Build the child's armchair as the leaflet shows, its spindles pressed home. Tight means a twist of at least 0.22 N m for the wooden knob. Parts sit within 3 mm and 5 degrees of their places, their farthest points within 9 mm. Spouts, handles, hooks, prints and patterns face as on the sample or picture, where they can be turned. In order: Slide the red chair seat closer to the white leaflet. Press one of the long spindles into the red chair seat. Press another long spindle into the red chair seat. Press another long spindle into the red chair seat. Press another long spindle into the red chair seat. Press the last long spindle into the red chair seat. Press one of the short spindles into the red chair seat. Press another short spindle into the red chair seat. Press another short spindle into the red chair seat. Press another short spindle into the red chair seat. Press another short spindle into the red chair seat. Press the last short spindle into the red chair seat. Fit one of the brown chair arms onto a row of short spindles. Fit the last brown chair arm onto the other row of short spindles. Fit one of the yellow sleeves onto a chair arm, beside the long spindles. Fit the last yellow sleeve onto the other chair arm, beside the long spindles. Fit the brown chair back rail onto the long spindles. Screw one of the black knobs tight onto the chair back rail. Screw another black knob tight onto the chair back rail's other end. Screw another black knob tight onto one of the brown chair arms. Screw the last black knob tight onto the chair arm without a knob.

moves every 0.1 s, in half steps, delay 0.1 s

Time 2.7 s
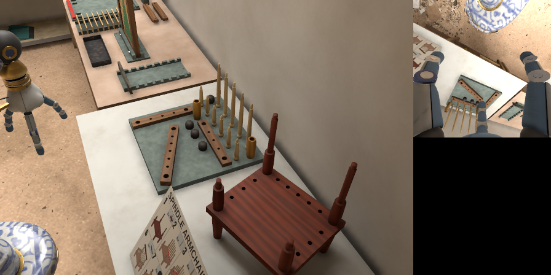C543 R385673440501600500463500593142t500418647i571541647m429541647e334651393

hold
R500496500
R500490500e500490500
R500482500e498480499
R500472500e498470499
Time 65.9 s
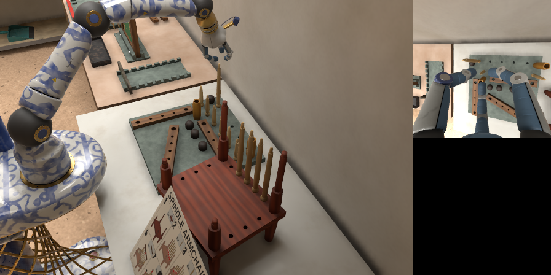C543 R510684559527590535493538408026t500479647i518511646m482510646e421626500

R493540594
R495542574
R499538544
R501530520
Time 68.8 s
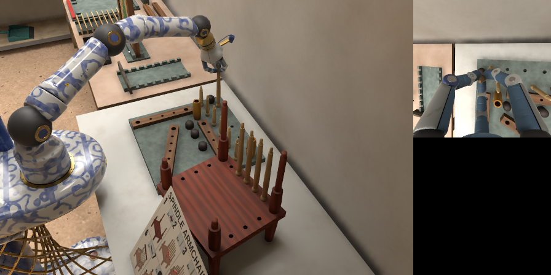C543 R509710576527589536493539408008t500489646i511506646m488506646e425644509

R503466492
R505454484
R511450459
R519448433
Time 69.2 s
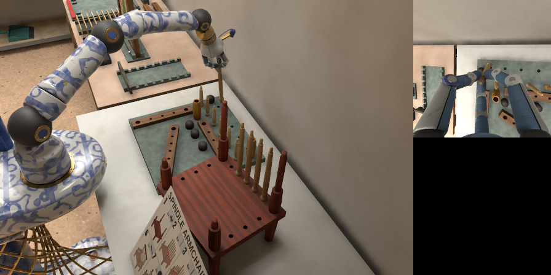C543 R511701572528589536493539408007t500490646i511506646m489505646e424638507

R525448412e495444466
R528452396e497444460
R528454390e504448452
R530454388500496500500e510456449
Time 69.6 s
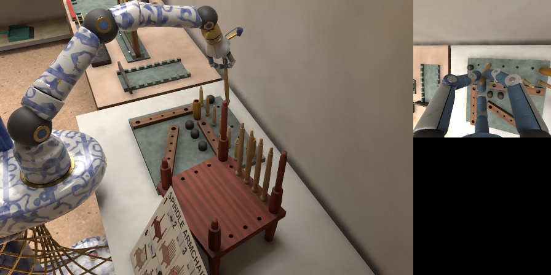C543 R516691550528589536494540408007t500490646i511506646m489505646e424625497

R530460386498492502500i482490488m518493489
R529466384498486502500
R529470384498480502500
R529472384496478500500
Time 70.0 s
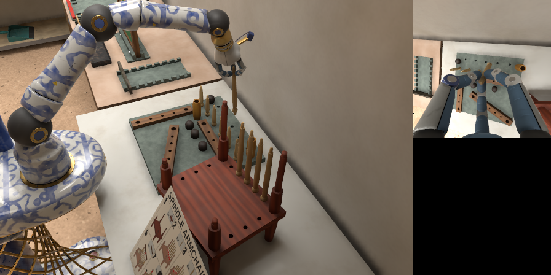C543 R522683524523589538503539408007t500490645i511506646m489506646e429619484

R529474382496476500500
R527474382498476502500
R529474382498476502500
R529474384496476500500
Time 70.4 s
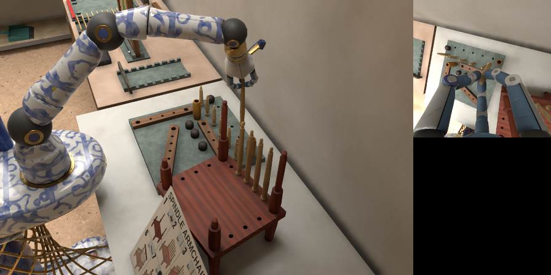C543 R528677497516590540520537409007t500490645i511506646m489506646e437619471

R524476385496474500500
R516476391496470502500
R497478404496464502500
R478478418496456502500
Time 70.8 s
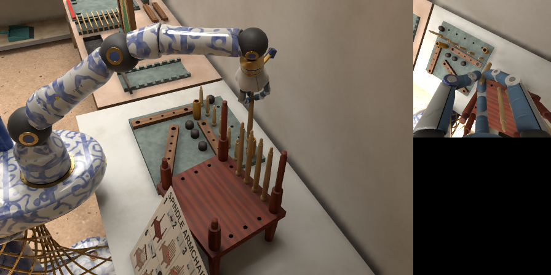C543 R530671471505592539545533417007t500490645i511506646m489506646e447626456

R459480435496450502500
R450484446494448502500
R453496460494454502500
R464508471496466502500i482489488m518494489
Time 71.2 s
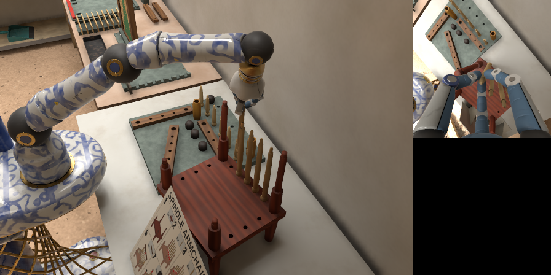C543 R521668461492593535569530434007t500490645i511506646m489506646e447626450

R479518484498480502500
R490520495e497496514
R496516500498498500500
R500508502
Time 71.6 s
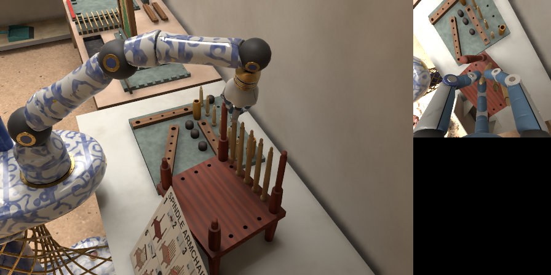C543 R518672458489594533575530441007t500490645i511506646m489506645e446624452

R500502500
hold
R500500500
hold
hold
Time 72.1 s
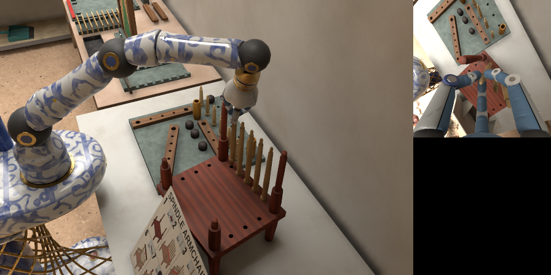C543 R518673458489594533575530441007t500490645i511506646m489506645e446624452

hold
R498504500
R496510500498500500500
R496512500
R498512502
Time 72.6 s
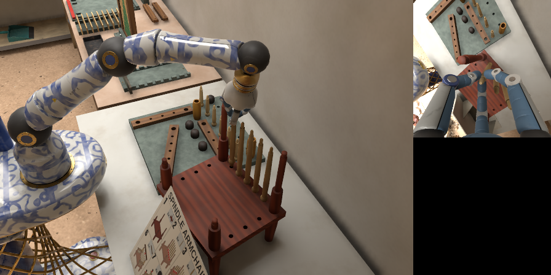C543 R517675458489594532575529440007t500490645i511506646m489506645e445624453

R500512500
R500512500
R500508500t500512494i481490488m519495489
R500504500
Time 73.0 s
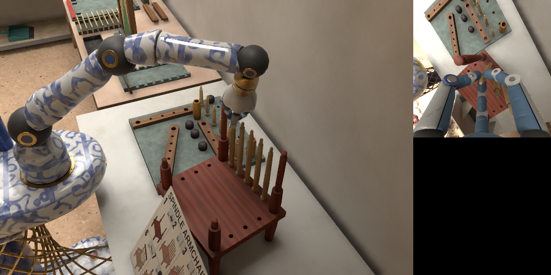C543 R517677458489594532575529441007t500490645i511506646m489506645e445624453

hold
hold
hold
R500508500t500520488i471484477m528487479
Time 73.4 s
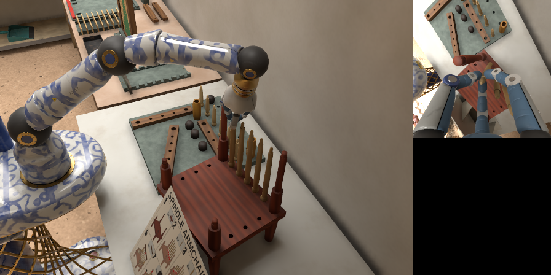C543 R517678458489594532575529441007t500490646i512506646m490507645e445623454

R500516500t500530477i461478460m538481463
R500516500i460478459m538480462
R498516500
R500520502
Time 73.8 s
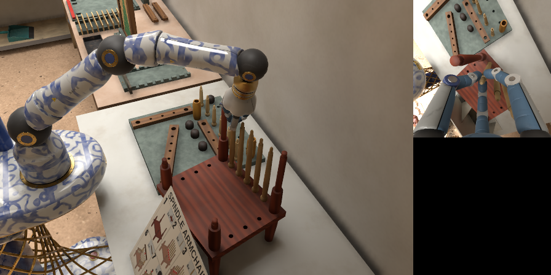C543 R517680458489594532575529440006t500491645i512505646m491507644e445623454

R502524502i459480459m537481464
R502522500t500531475i459480460m535479464
R502522502
hold
hold
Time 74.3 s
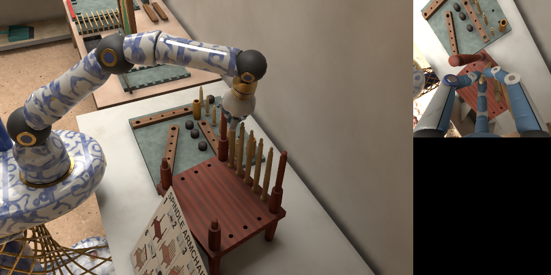C543 R517680458490594531575528440006t500490645i514502645m492505643e445623454

R502514502
R502506502i458482461m534480466
R502500502
R500496502
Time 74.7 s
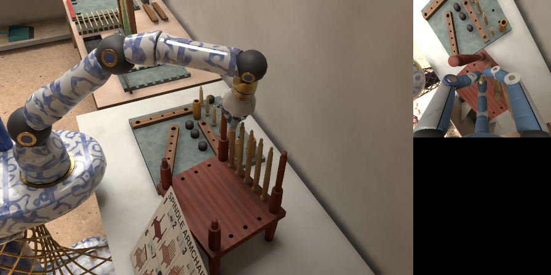C543 R517680458489594531575529440006t500491645i514502645m492505643e445623454

hold
R500496500
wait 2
Rt500517490i475489484m520488485
Rt500501500i499500500m501500500
R500490500t500499500i501500500m499500500
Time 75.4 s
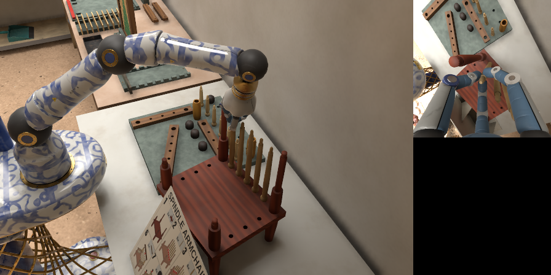C543 R517680458489594531575529440007t500490646i515503646m492506644e445623454

R500482500t500499500i501500500m499501500
R500466500t500499499i501500499m499501499
R500450500500496498500t500501499i498499499m502499499
R498438498496486494500t500494500i503504500m495503501
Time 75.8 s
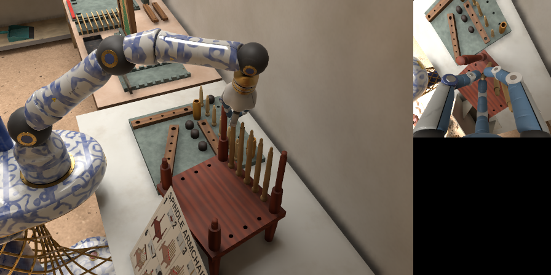C543 R517672458489594531576528441010t500489645i515503646m490507644e445623453

R498432502493476491500t500491501i504506501m493503502
R500448522489466487500i503506501m493503502
R503474546487458483500m495502502
R506506577487456481500t500498500i500502500
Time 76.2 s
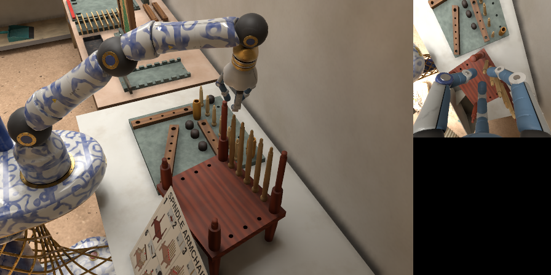C543 R517661463492597521590516460023t500480646i518509647m483510646e444623455

R511532595487458481500
R513552597487460481500
R512566587487464483500
R511582567491472487500t500500501
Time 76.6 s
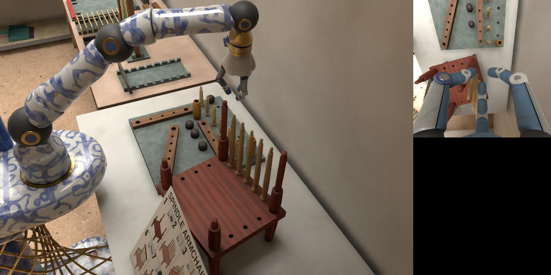C543 R520672483501599510599500489025t500479646i518510647m482510647e440622469

R510598549495480490500
R511610535495484492500
R510614531495486492500e501524536
R510616529496486494500e505530534
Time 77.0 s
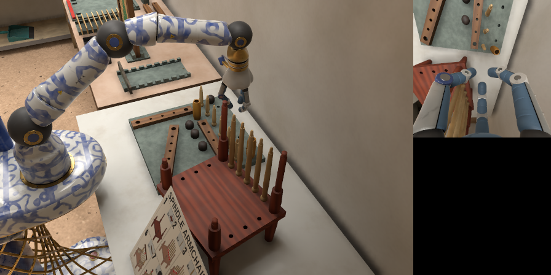C543 R523696492506600506600494504025t500479647i518510647m482510647e440626477

R508614527496488494500e512534529
R507606521496490494500e512534523
R505592516498492494500e513534519
R503566510500494496500
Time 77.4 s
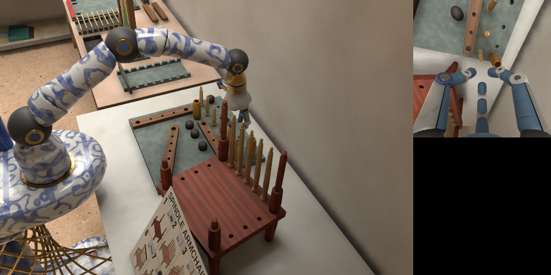C543 R525720498509600504599491512025t500479647i518510647m482510647e443634482

R502542504
R500522500
R500510498
R500504498
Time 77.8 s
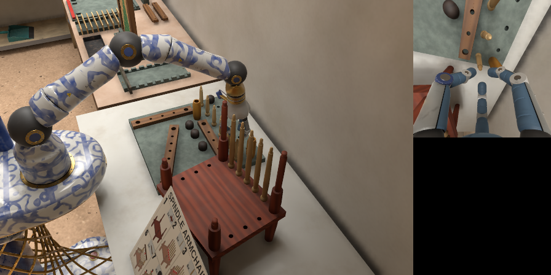C543 R525726498510599504599490514025t500479647i518510647m482510647e444637483

hold
hold
hold
R500508498
R500516498
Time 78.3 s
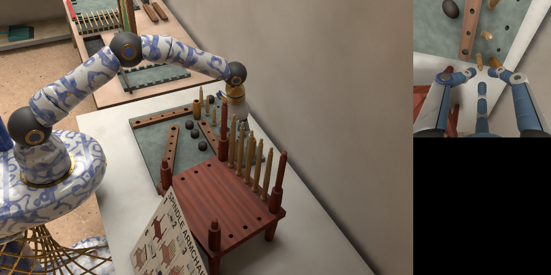C543 R525726498510599505599490514025t500479647i518510647m482510647e444637483

R500526498500502500500
R500532498
R500534500
R500532500t500504500i498499500m503499500
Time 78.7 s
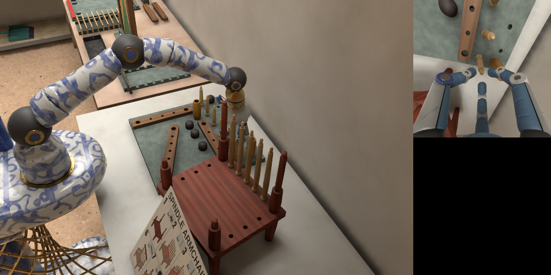C543 R526733498510599504599490513025t500479647i518510647m482510647e445640483

R498530500t500506500i496498500m504497500
R500524500t500506500i496498500m505497500
R500512500t500506500i495498500m505497500
Rt500506500i495498500m505497500
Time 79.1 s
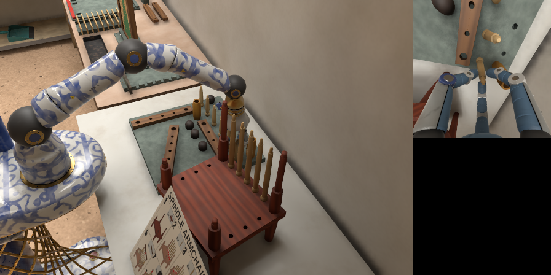C543 R526739498510599504599490513016t500485647i515508647m486508647e447643484

R500500500t500506500i495497500m505497500
R500500500t500502499i498499499m502499499
Rt500507496i492495495m509495495
Rt500512493i485491490m516491490
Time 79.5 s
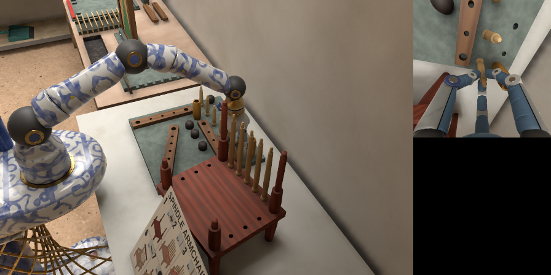C543 R525739498510599504599490513009t500489647i512507647m489506647e447642484

Rt500515491i481489487m519489487
Ri482489488
R500498500
R500492500
R500484500
